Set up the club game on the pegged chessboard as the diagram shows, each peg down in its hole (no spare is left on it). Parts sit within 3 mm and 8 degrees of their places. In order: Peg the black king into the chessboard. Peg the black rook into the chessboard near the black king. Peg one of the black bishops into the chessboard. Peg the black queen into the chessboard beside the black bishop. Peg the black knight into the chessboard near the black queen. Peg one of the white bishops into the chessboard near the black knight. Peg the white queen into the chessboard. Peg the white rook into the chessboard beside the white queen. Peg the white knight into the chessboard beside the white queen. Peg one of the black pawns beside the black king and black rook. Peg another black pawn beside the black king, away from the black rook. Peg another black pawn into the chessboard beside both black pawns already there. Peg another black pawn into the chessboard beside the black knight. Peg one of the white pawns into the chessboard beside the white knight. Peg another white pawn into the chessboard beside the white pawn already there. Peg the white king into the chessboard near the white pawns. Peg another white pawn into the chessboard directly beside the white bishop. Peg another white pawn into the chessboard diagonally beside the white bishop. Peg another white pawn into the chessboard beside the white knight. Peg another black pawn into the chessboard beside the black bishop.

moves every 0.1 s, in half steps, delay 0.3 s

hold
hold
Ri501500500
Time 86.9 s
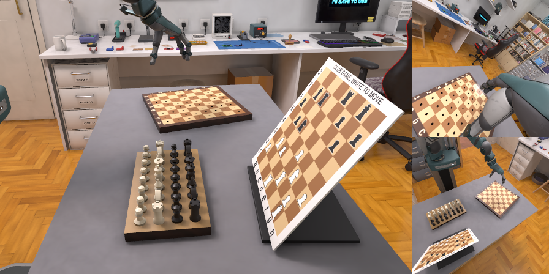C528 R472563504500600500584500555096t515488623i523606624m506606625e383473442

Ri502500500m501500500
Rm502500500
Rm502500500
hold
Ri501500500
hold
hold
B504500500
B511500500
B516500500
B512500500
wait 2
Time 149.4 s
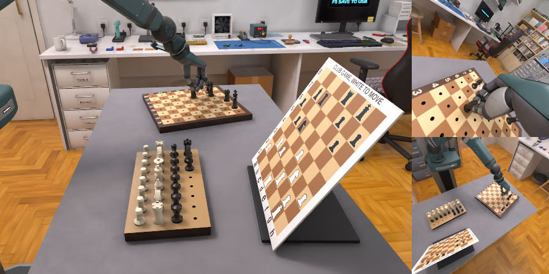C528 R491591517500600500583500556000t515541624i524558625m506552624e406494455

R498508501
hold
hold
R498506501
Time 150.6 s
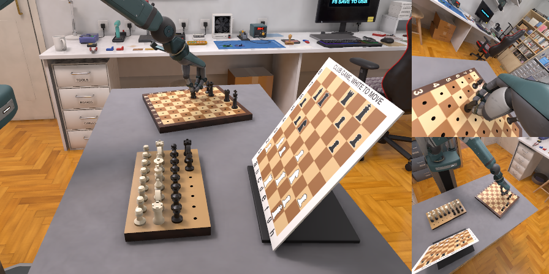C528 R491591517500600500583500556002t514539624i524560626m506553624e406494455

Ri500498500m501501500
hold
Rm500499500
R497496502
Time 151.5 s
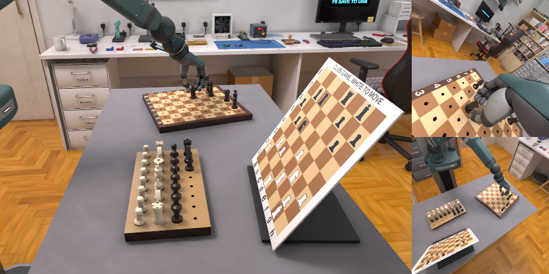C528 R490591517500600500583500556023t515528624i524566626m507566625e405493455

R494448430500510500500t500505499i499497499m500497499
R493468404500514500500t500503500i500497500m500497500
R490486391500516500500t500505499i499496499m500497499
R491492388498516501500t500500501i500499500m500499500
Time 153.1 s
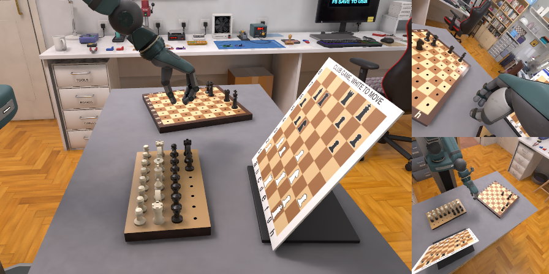C528 R483575449500600500598500520015t515532624i523562626m507561626e387468424

R490500384500524500500
R490500384500524500500
R492500383498524501500
R491502381498524501500
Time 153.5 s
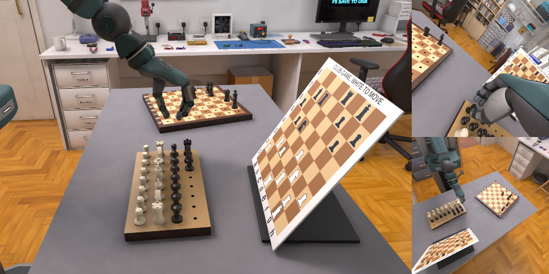C528 R481575422500600501600500501015t515532624i523562626m507561626e384466417

R490502384499522498500
R490504391499522498500
R490508408500518500500
R494512430498514501500
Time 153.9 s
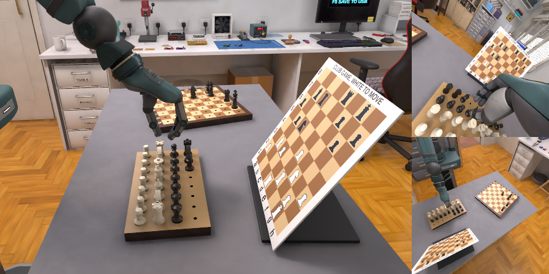C528 R478576398500600501598501483015t515532624i523562626m507561626e383466411

R496518456
R496520478
R499514491500502500500
hold
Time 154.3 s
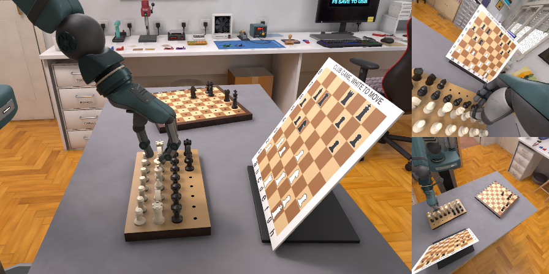C528 R477577380500600500595500469015t515532624i523562626m507561626e384467405

hold
hold
R500516500
R501534502
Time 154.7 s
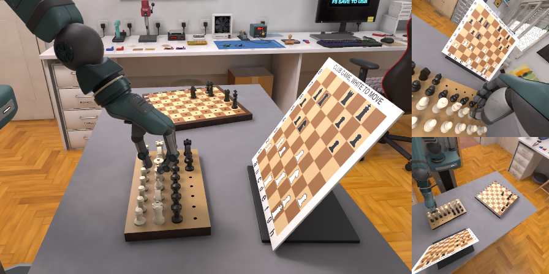C528 R476580377500600500595500468015t515532624i523562626m507561626e386468404

R501544502
R498544501
R497536502
R496526501
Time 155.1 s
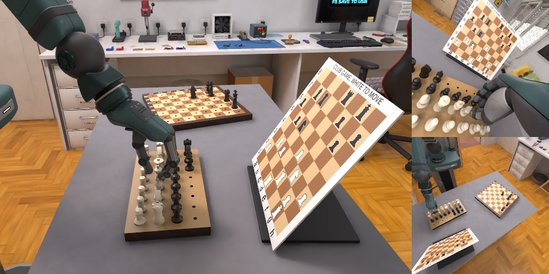C528 R477585377500600500595500468015t515532624i523562626m507561626e388470403

hold
R500504500
hold
Rt500505500i500493500m500494500
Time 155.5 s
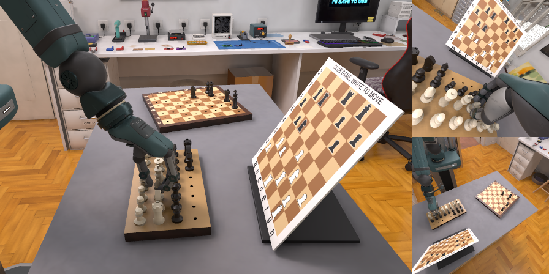C528 R476592377500600500595500468015t515532624i523562626m507561626e392472402

hold
Rt500505500i500498499m500494499
Rt500502499i500496499m500498499
Rt500505498i499495498
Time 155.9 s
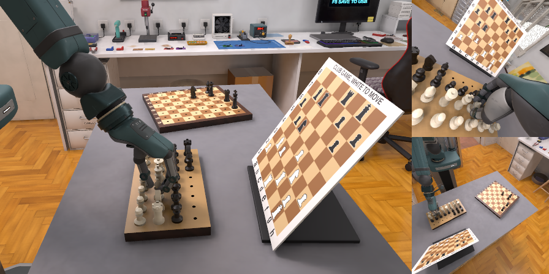C528 R476592377500600500595500468010t515534625i524559626m507558626e393473401

hold
Ri499496499
hold
hold
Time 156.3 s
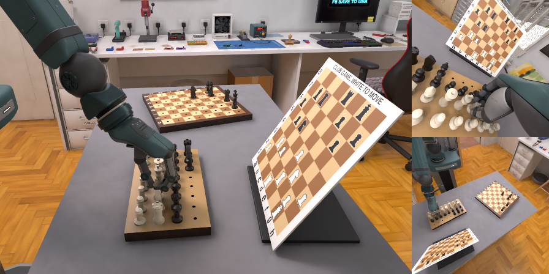C528 R476592377500600500595500468007t515534625i524557626m507557626e393473401

R497488500
R497474500
R500458500
R500446500
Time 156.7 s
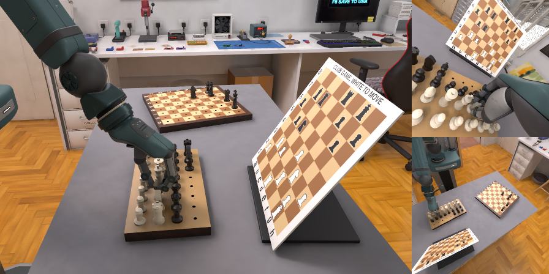C528 R476592377500600500595500468007t515535624i524557626m507557626e393473401

R500424500
R500410507500498500500
R498428546500490500500
R499460587500482500500
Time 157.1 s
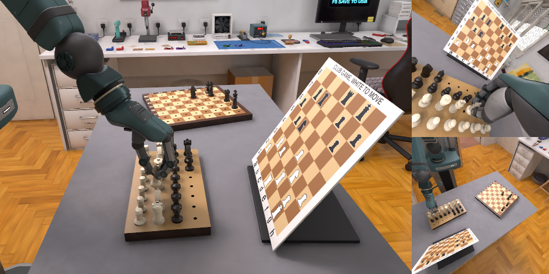C528 R476584377500600500595500468006t515535624i524556626m507557626e388469403

R498484610500476500500t502504499m499498499
R497494616500476500500
R497498618500476500500
R498500620501474502500
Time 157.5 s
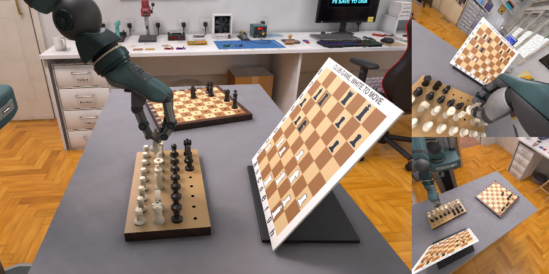C528 R476569389500600500597500477006t515535624i524556626m507557626e378464408

R498500620501474502500
R496500621502474499500
R496502621502474499500
R496502621503476500500
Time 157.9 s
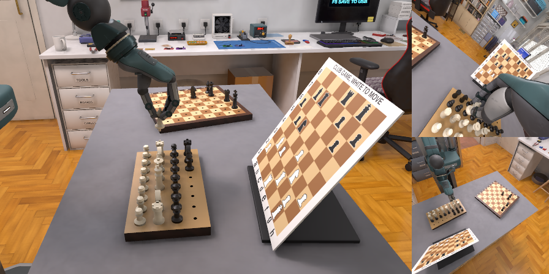C528 R475568413500600499600500495006t515535624i524557626m506556625e375463414

R497502623501476502500
R496500621500474500500
R496500621502474499500
R495500622502476499500
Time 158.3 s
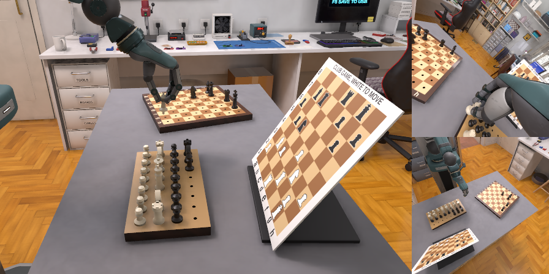C528 R474568434500600500599500511006t515535624i524557626m506556625e376463419

R495500622503476500500
R496502621501478502500
R496502621500478500500
R495502620502478499500
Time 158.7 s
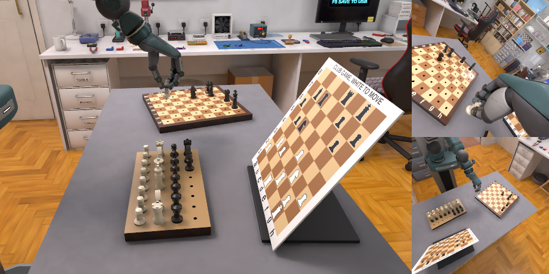C528 R474568462500600500595500532006t515535624i524557626m506556625e378465426

R493502621502480499500
R493504621502480499500
R494512618502482499500
R495522612500482500500
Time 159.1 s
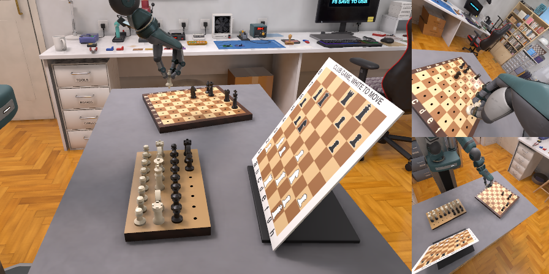C528 R473568483500600500589500545006t515535624i524557626m506556625e383468434

R494540605500484500500
R495556592502488499500
R497564561502492499500
R498562531
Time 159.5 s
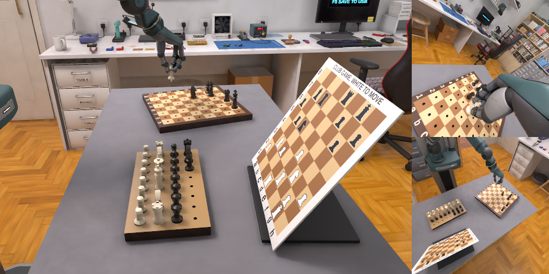C528 R473571507500600499582501557006t515535624i524557626m506556625e388474444

R498550511
R498536504
R498518501
R499506498
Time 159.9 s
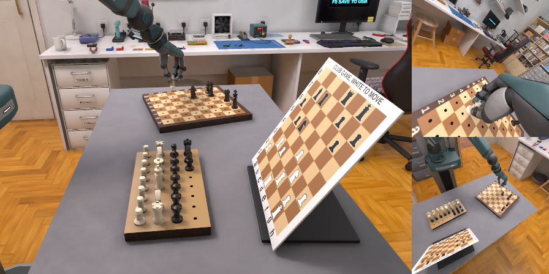C528 R472585521500600500578501563006t515535624i524557626m506556625e394482453

hold
R500498500500500500500
R500498500
hold
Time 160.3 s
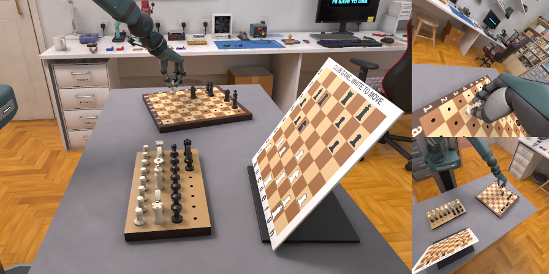C528 R472588521500600500578500563006t515535624i524557626m506556625e396484455

R500502497
R503504498
R502506499
R500508500
